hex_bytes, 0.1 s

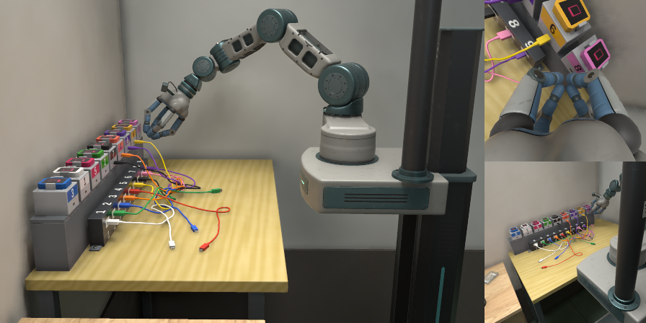R -290 346 1582, -65 73 -20, -25 5 97, 13, tips 0 -17 158, 15 0 157, 0 16 158, -15 0 158. Base. Camera 479, 0 27 96, 100 0 0

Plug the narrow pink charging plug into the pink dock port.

7927EF81976D784855DE8800800800800800800800800800800800800800800800
